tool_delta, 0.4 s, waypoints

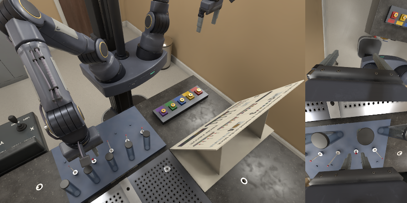R -217 588 249, 0 100 0, -82 0 -58, 29. L 264 425 847, 0 100 0, -74 0 -67, 110. Base. Camera 664, 0 77 64, 100 0 0

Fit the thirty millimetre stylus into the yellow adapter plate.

R501499541 L500500500500500500500 B500500500
